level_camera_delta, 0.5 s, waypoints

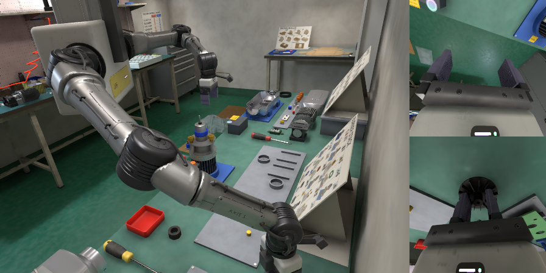R 134 621 430, 0 100 0, 34 0 -94, 32. L -9 405 1194, 0 100 0, -40 0 -92, 94. Base. Camera 637, -4 45 89, 100 8 0

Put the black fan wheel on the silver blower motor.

R500500500500500500468 L500500499
